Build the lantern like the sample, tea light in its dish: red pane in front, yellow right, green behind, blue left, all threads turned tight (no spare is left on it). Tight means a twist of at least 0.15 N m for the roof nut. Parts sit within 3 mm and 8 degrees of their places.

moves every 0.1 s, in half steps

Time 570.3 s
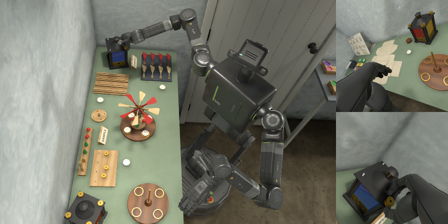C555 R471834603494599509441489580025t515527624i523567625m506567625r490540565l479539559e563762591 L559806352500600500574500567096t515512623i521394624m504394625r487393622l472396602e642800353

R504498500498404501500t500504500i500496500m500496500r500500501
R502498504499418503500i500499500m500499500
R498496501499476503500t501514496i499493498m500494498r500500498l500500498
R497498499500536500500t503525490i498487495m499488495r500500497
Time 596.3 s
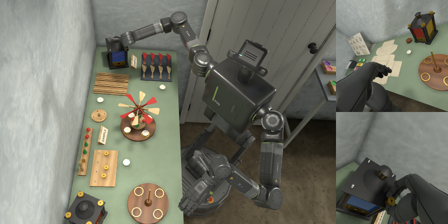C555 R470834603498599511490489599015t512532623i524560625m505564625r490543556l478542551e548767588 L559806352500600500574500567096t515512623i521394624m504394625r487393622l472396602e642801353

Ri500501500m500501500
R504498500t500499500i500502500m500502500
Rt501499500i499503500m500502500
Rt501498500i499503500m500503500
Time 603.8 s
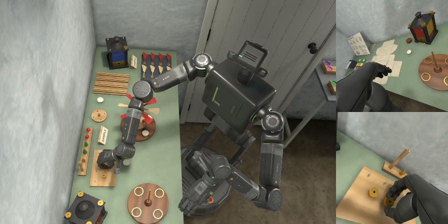C555 R459869413500600500401500515018t514528624i524561626m506561625r490540561l479540555e503792481 L559807352500600500574500567096t515512623i521394624m504394625r487393622l472396602e642801353

R501452506e486470512
R499440525500498500500r500501497l500501498
R496436555500496500500
R494440586499492498500
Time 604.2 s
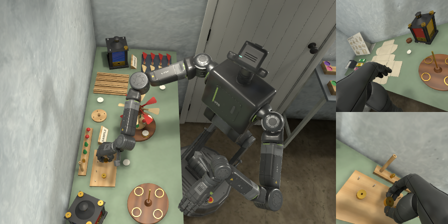C555 R458858420499600500401499513017t514528624i524561626m506561625r490541558l478541553e498785489 L559807352500600500574500567096t515512623i521394624m504394625r487393622l472396602e642801353

R494452604499486498500t502512497i499492498m500495498r500501498l500501498
R494464613500482500500t502513496e482466625
R493470615500482500500t502514496i498491497m499494497e494470626
R493474615502484499500r499501499e504470625
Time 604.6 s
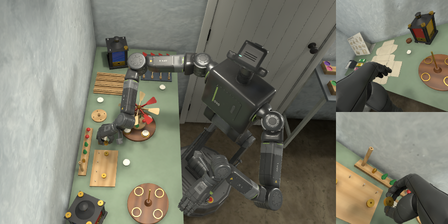C555 R457852440499600499400499503017t515529624i525561626m507560625r490542557l478542551e494778514 L559806352500600500574500567096t515512623i521394624m504394625r487393622l472396602e642801353

R493474615502484499500t502511497i498492497m499495498e514472623
R495476614501484497500t502509498i499493498m500497499r500501499
R495474614499484498500
R494476617500486500500t501510498
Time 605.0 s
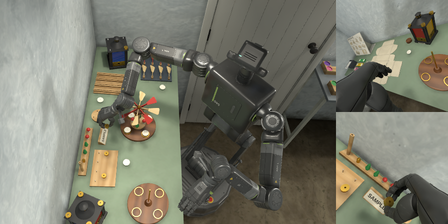C555 R455847463500600500400500492017t515528624i524561626m506560625r490543556l478542551e498774539 L559807352500600500574500567096t515512623i521394624m504394625r487393622l472396602e642801353

R494476617500486500500
R494474617500484500500
R495474614500484500500
R495474616500484500500
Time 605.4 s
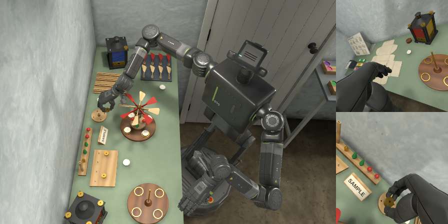C555 R454843486500600500402500481017t515528625i524560626m506560625r490543556l478542551e510770560 L559807352500600500574500567096t515512623i521394624m504394625r487393622l472396602e642801353

R495474616500486500500
R495474614500486500500
R493474615502484499500
R494474613502484499500e567494554
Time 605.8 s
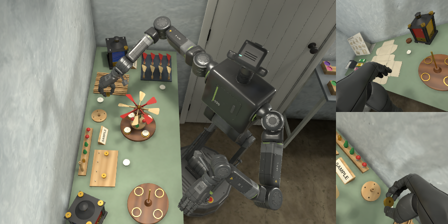C555 R452838510501600500404500471017t515528625i524560626m506560625r490543556l478542551e525768575 L559806352500600500574500567096t515512623i521394624m504394625r487393622l472396602e642801353

R494476613500484500500e567498545
R493476615500484500500
R493474615500484500500
R494474613501484502500t502512497
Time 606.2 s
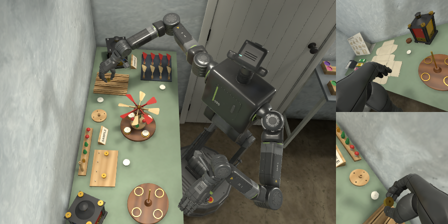C555 R450833536501600499408500460017t515528625i524560626m506560625r490543556l478542551e537767583 L559806352500600500574500567096t515512623i521394624m504394625r487393622l472396602e642801353

R495474614501484502500t502513496i498492497
R493474615502484499500t502514496i498491497m500496498e527518513
R493474615502484499500
R493476611500484500500
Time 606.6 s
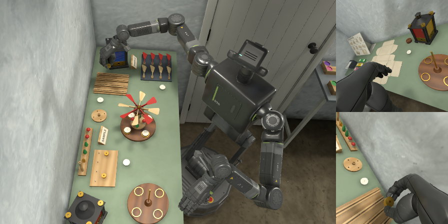C555 R449828560501600500413500450017t515529624i524561626m506560625r490543556l478542551e543769586 L559806352500600500574500567096t515512623i521394624m504394625r487393622l472396602e642801353

R495478614502484499500
R493478611502482499500
R492480614503480501500
R494488608501482502500
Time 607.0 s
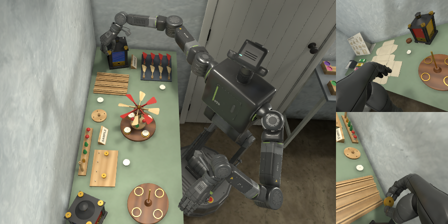C555 R447824584501600500420500440017t515529624i524561626m506560625r490543556l478542551e540772585 L559806352500600500574500567096t515512623i521394624m504394625r487393622l472396602e642801353

R495502594500486500500
R495514574502490499500
R496522549
R498524528
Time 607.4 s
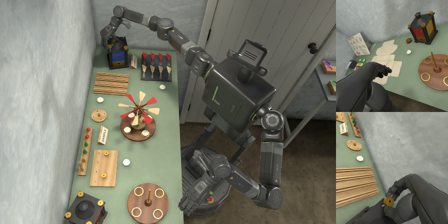C555 R446828597501600499424500435017t515529624i524561626m506560625r490543556l478542551e529772578 L559806352500600500574500567096t515512623i521394624m504394625r487393622l472396602e642801353

R502514513t501511497i498492497m500497499
Rt501510498
R504498498
Ri499493498m500498499
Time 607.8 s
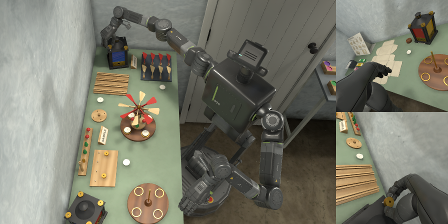C555 R446830598501600500424501435017t514528625i524560626m506560625r490543556l478542551e526772576 L559806352500600500574500567096t515512623i521394624m504394625r487393622l472396602e642801353

hold
hold
R503496496
R504496494
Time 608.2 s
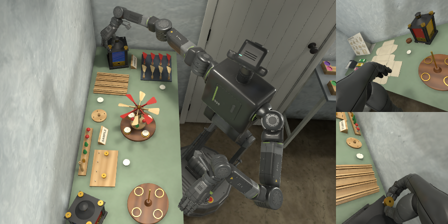C555 R446830598501600500424501435017t515529625i524561626m506561625r490543556l478542551e526772576 L559806352500600500574500567096t515512623i521394624m504394625r487393622l472396602e642801353

R504496494
hold
hold
R502498495
R502502495
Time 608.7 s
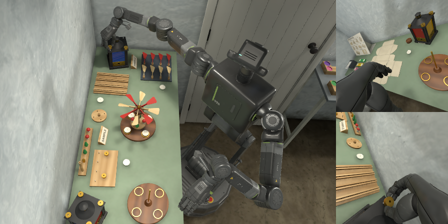C555 R446830598501600500424501435017t515529625i524561626m506561625r490543556l478542551e527772577 L559806352500600500574500567096t515512623i521394624m504394625r487393622l472396602e642801353

R502506495
R502506495
R502504495
R503504496
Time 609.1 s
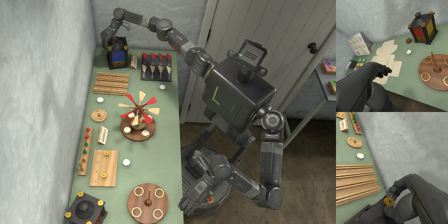C555 R446831597501600500424501435017t515529625i524561626m506561625r490543556l478542551e528773577 L559806352500600500574500567096t515512623i521394624m504394625r487393622l472396602e642801353

R504504498
R503502496
R501500497
R501502497
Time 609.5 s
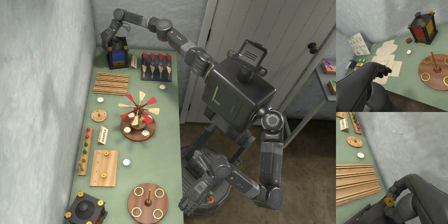C555 R446833597501600500424501435017t515529625i524561626m506561625r490543556l478542551e527773577 L559806352500600500574500567096t515512623i521394624m504394625r487393622l472396602e642801353

hold
hold
Rt502512496i498491497m500497499
hold
Rt502512497
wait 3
